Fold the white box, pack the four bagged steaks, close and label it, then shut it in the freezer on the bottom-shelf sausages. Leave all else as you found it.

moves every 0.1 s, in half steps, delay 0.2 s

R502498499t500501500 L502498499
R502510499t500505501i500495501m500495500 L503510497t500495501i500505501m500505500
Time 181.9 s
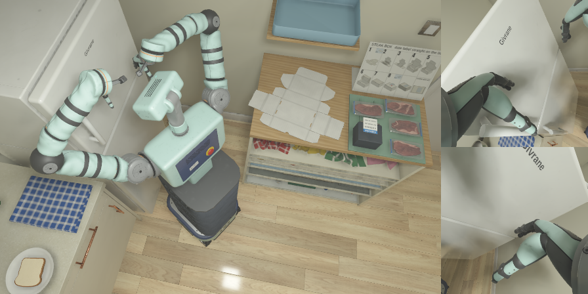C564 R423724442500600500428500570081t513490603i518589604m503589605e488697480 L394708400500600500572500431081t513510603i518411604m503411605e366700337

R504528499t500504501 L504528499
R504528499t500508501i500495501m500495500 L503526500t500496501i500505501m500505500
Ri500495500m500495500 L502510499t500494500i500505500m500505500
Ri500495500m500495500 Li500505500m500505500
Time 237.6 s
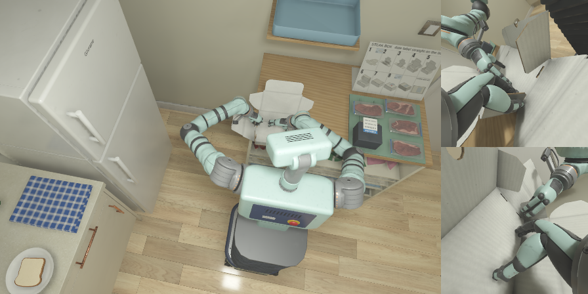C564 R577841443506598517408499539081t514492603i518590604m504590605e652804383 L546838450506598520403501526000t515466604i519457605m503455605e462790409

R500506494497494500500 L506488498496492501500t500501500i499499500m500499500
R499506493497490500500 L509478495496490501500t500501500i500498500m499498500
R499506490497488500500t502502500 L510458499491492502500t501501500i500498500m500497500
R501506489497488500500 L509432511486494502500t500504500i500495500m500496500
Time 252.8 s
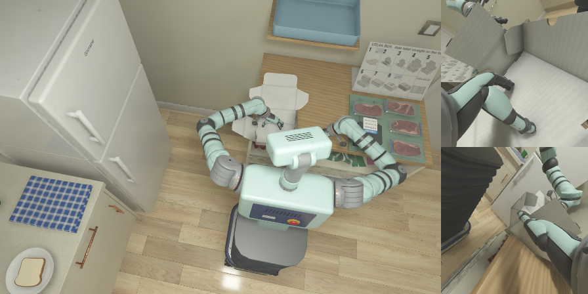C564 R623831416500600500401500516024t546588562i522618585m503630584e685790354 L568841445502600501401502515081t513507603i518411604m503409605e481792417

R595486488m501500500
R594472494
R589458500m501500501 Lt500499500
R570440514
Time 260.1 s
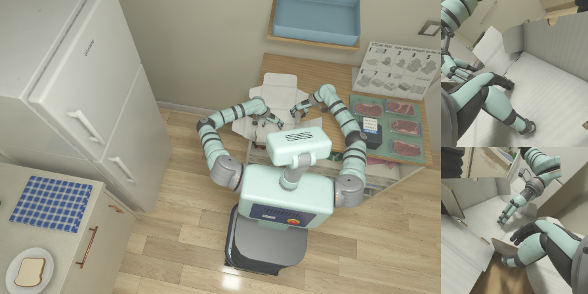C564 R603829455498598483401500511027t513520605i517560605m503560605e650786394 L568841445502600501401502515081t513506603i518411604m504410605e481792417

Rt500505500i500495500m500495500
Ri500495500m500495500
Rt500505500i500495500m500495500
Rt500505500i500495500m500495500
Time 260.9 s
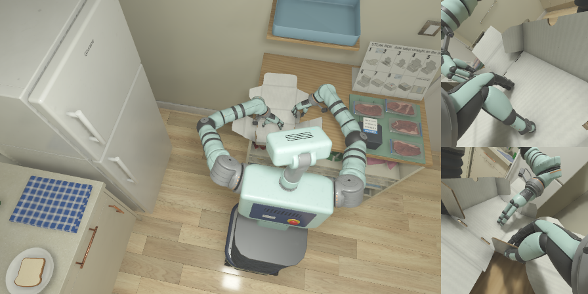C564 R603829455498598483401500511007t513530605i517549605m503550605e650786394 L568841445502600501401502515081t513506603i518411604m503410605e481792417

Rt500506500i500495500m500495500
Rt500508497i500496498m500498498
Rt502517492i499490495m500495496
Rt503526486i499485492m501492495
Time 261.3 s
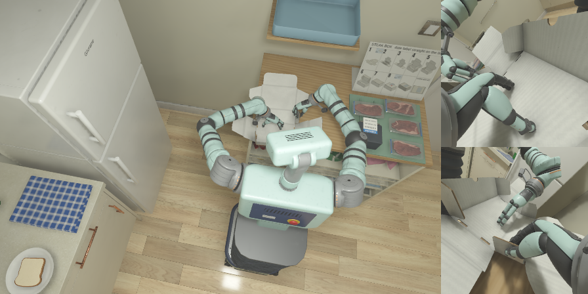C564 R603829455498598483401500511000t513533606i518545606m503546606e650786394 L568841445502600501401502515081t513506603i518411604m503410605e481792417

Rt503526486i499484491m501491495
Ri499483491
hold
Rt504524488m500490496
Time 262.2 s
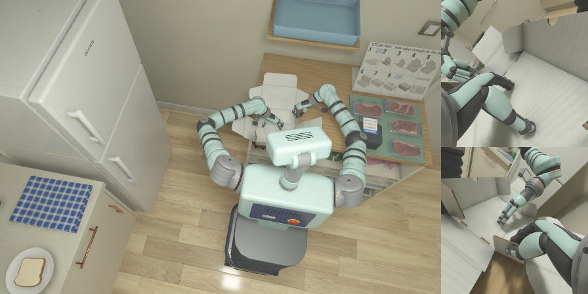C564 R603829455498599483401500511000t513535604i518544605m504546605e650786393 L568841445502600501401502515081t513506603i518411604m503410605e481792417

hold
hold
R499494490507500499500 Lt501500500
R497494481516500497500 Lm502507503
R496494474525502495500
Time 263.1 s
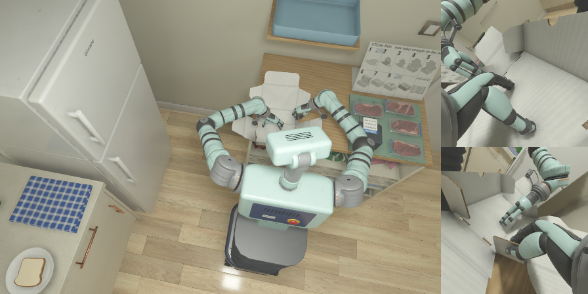C564 R602829450501600504401501512000t513535604i517544605m504545605e662791384 L568841445503600500401503515081t514506603i518411604m504410606e481792417

R494506474531500497500 Lt499502499m500507501
R495508475531500497500
R495510475530498495500
R493512480530498495500 Lt500499500m499507501
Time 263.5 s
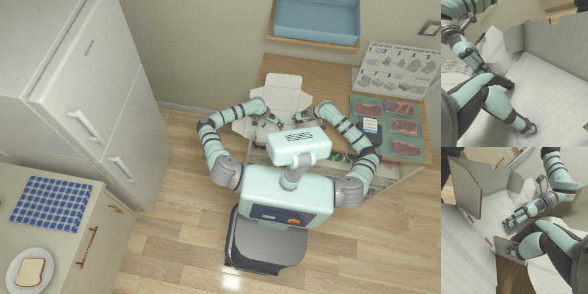C564 R601829445503596529401500512000t513535604i517544605m504545605e668797375 L568841445503600500401503515081t513509603i518411604m505411605e481793417

R492514481531500497500
R491516484533500496500
R493518485532500494500 Lt500498501
R495520491526500496500 Lt501497501
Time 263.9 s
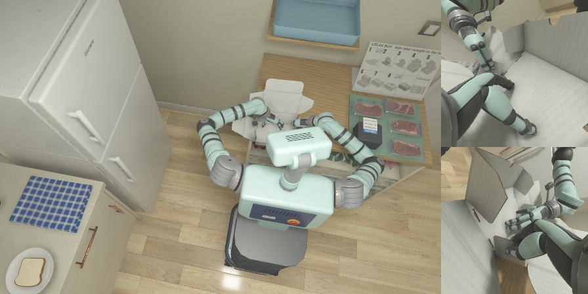C564 R600831442506585552401499512000t513535604i517544605m504544605e670804366 L568841445502600500401502515081t513509603i518411604m504411605e481793417

R497518497519500497500 Lt501496501
R500516500 Lm500506502
hold
Lt501498500
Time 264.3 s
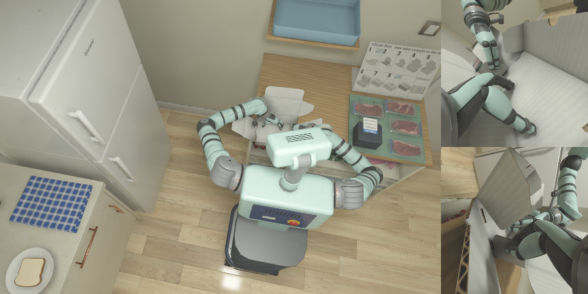C564 R599833440507574567401499512000t513535604i517545605m504544605e670810360 L568841445502600501401502516081t513508603i518411604m503411605e481793417

Lt501499500
hold
hold
hold
Lm501507502
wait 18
Lm500507503
L497502500t500489503i500508501m500507501
L495480497498498504500t500489502i500513501m500510500
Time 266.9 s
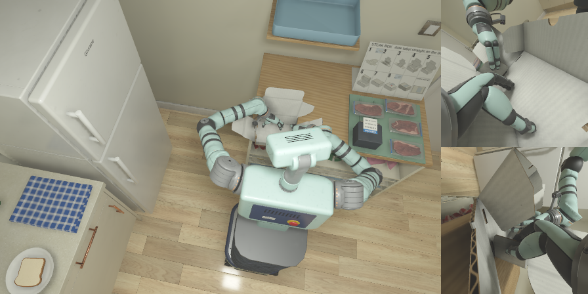C564 R599833440507574567401499512000t513535604i517545605m504544605e670810360 L568841445502600501401502515081t513507603i518411604m504410605e481793417

L495452491t499491501i500513501m500512499
L496422483503498503500t499497499i500505500m500510499
L495408473506498500500t499499499i500503500m500505500
L494408465506498498500i500502500m500501500
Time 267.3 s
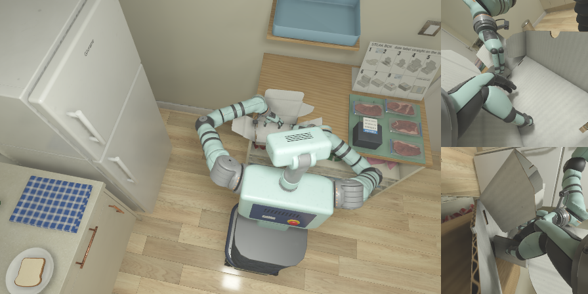C564 R599833440507574567401499512000t513535604i517545605m504544605e670810360 L567831443500600501401500514061t513497605i518424605m503422605e478786418

L493420458504496492500t500491500i500508500m500503500
L493450448500492482500t500499500i500501500m500501500
L492476438498490473500i500499500
L490490435497488469500
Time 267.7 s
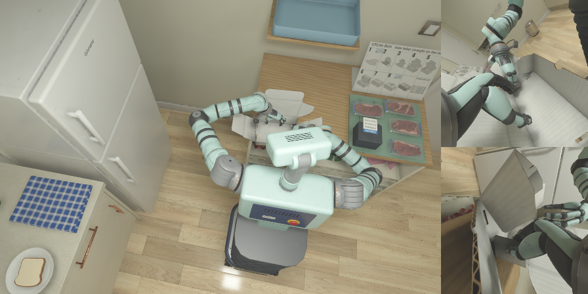C564 R599833440507574567401499511000t513535604i517545605m504544605e670810360 L567815434508600505401507510053t512492604i518429605m503425605e470779417

L491494434496486467500
L494496434494486465500
L495496436494488465500
L497496434496488467500
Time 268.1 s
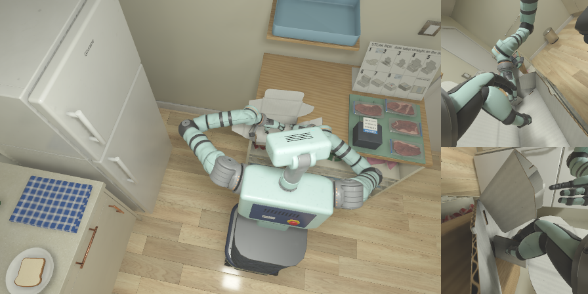C564 R599833440507574567401500511000t513535604i517545605m504544605e670810360 L566813419531595505405531499057t512495604i518426605m503425605e459787407

L497498434497488469500
L501508439497488471500
L509528448499490477500
L517558462500496487500
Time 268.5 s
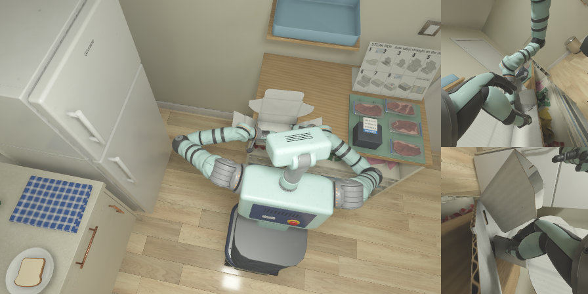C564 R599833440507574567401500512000t513535604i517545605m504544605e670810360 L566814405552585507416553490057t512495604i518426605m503425605e452802393

L528578474
L534574487500498500500
L538558499500496500500
L540540513498494501500
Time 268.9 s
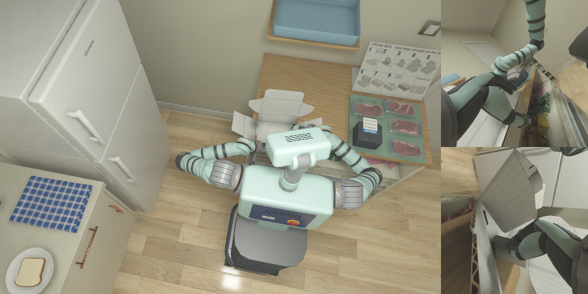C564 R599833440507574567401500512000t513535604i517545605m504544605e670810360 L572828399557582509419558488057t512495604i518426605m503425605e457817381

L538520526498492501500
L526504533501492502500
L515494537501490502500
L510490536500490500500
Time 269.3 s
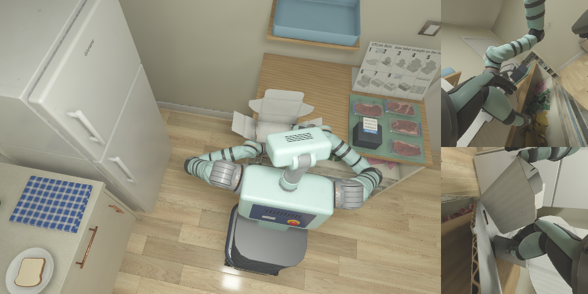C564 R599833440507574567401500512000t513535604i517545605m504544605e670810360 L579834405556582511420557484057t512495604i518426605m504425605e466823381

L509488532500490500500
L506490526500492500500
L504492517500494500500
L502494509
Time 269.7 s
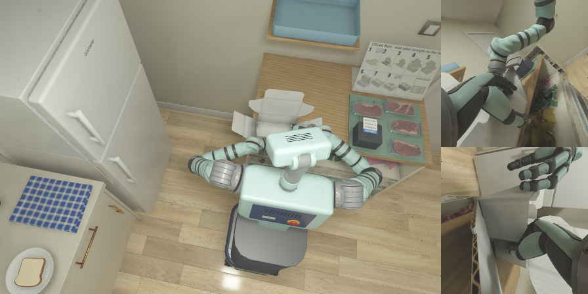C564 R599833440507574567401500512000t513535604i517545605m504544605e670810360 L581833412555582515421557478057t512495604i518426605m504426605e469824383

hold
Lm499498500
hold
R501508502502500499500 Lm499497500
R503508500512500498500
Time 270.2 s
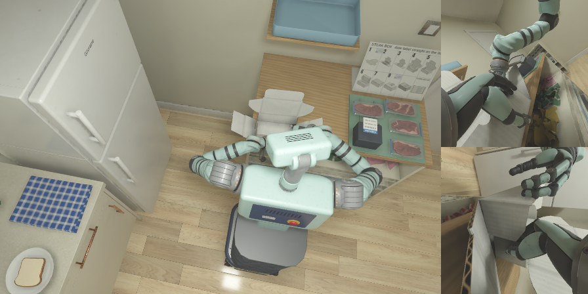C564 R599833440507574567401500512000t513535604i517545605m504544605e670810360 L581832413555582516421557477057t512495604i518426605m504427605e470824383

R503508497519500497500 Lm499497500
R503508497523500496500
R502510499523502496500 Lm499498500
R502510499517502496500
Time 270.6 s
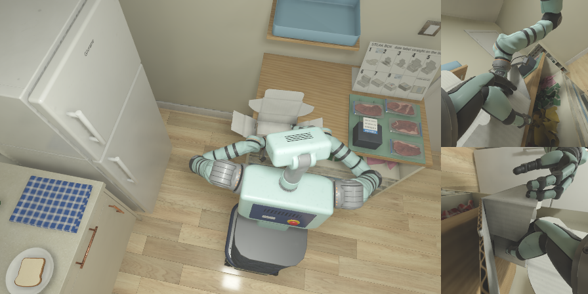C564 R599833440508566575401499511000t513535604i517545605m504545605e669814355 L581832413555582516421557477057t512495604i518426605m504425605e470824383

R502510499510500497500 Lm499499500
R500508500504500499500
hold
Lm499500500
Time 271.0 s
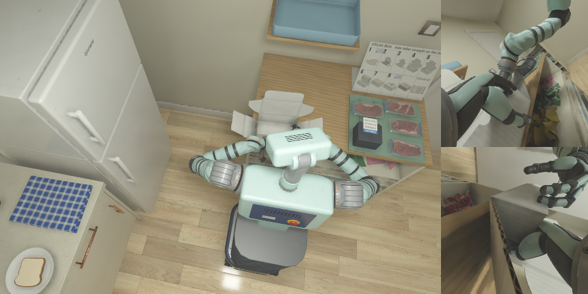C564 R599834440509556582401500511000t513535604i517545605m504545605e668817351 L581832413555582516421557477058t512495604i518426605m503424605e470824383

hold
L496498495m500501500
L486498486
L471498478
L453498472
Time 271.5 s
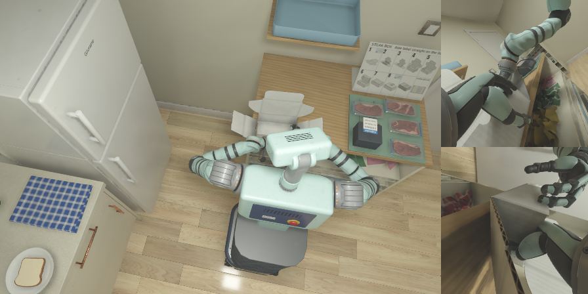C564 R599834440509557582401499512000t513535604i517545605m504545605e668817351 L580832412555582516421557477058t512495604i518426605m503425605e469824382

L435496473500504503500
Ri499483491m500491494 L414496489500510506500
L400498503498514507500
L396498510498516507500
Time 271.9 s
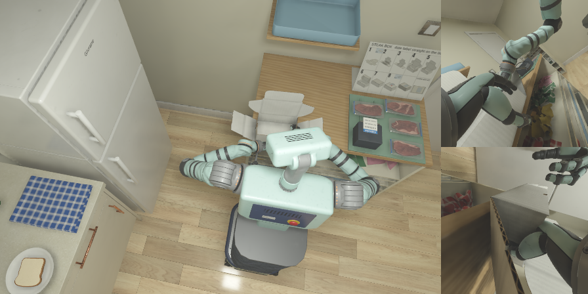C564 R599834440509556582401499512000t513535604i517545605m503545605e668817351 L566832407554583514419556480058t512495604i518426605m503425605e453815378

L406496509498514507500
L430496510500508506500
L448496510498504504500
L454496510498504504500
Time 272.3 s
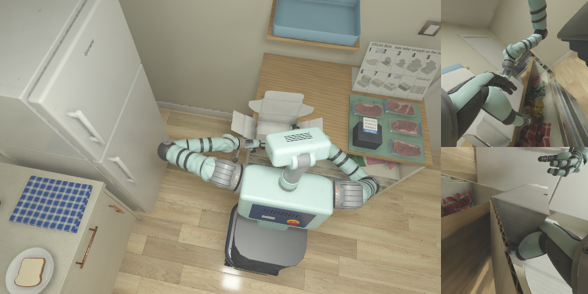C564 R599834440509557582401500512000t513535604i517545605m502545605e668817351 L546832408551586509415552488058t512496604i518426605m503425605e438780387

L454494510498504504500
L446496507498508504500
L424496512500510506500
L405498521499512508500
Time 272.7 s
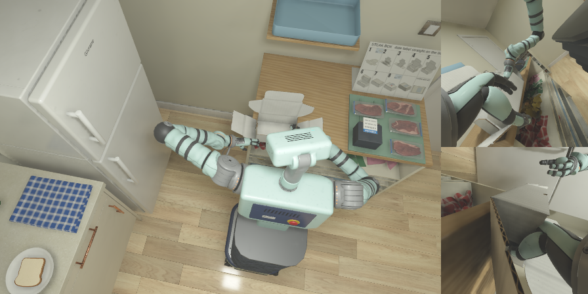C564 R599834440509557582401500512000t513535604i517545605m502545605e668817351 L534831410550587506414550490058t512495604i518426605m503425605e440757393

L398500531498514507500e490460472
L399502539498514507500e485484470
L400504543498512507500
L412504554498512504500
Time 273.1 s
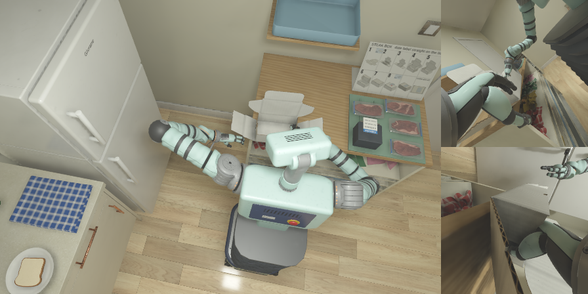C564 R599834440509557582401500512000t513535604i517545605m502545605e668817351 L513831416546589502411546498058t512495604i518426605m503425605e437748386

L440502575500510503500
L465502585498508501500
L482502578500506500500
L492500559
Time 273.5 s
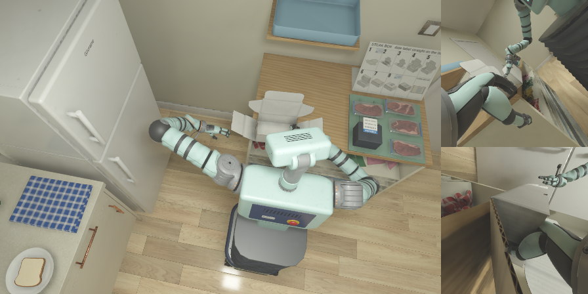C564 R599834440509557582401500512000t513535604i517545605m502545605e668817351 L498832430545589497411545504058t512495604i518426605m503425605e440750391

L499498530
hold
hold
L521490516500504497500
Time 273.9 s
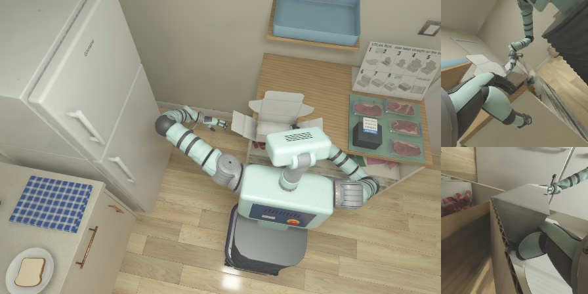C564 R599834440509557582401500512000t513535604i517545605m502545605e668817351 L496833438545589497411546506058t512495604i518426605m503425605e443752396

L546482532499508490500
Rt503523488i499483492 L564472535498510486500
L574462526497508481500e533508535
L583456508498504476500e526506528
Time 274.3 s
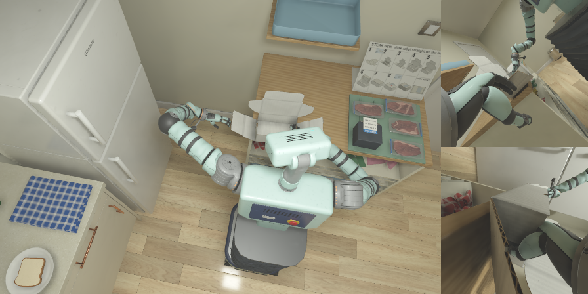C564 R599834440509557582401500512000t513535604i517545605m502544605e668817351 L505830444551586494415551510058t512495604i518426605m503425605e448754402

L590456492497500471500e517508517
L596472484497500469500
L598488483497500469500
L596502484498500479500
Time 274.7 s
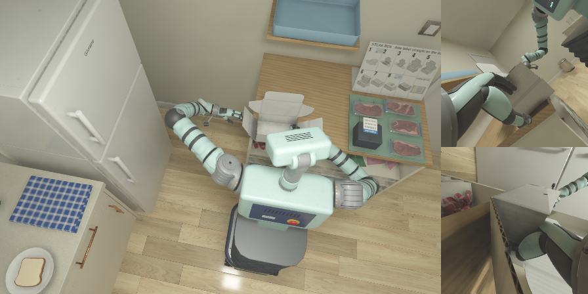C564 R599834440509557582401500512000t513535604i518544605m502544605e668817351 L525821444567573491427568510058t512496604i518426605m503425605e452757407

L589508485m501500500
L568510487502498509500
L549512490504498523500
L536514493506500532500e528466518
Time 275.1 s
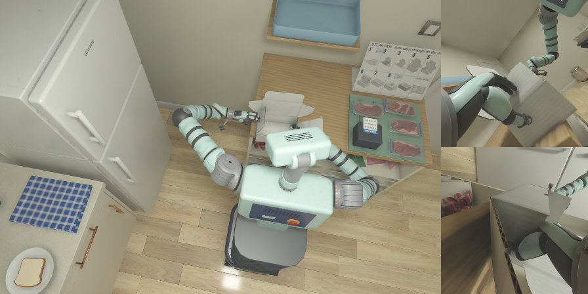C564 R599834440509557582401500512000t513534604i518544605m502544604e668817351 L544823441572569490432573509057t512496604i518426605m504427605e459762412

L527514495507500536500e535456520
L522516495505500537500m499499501
L519516494505500537500
L516520497507500539500
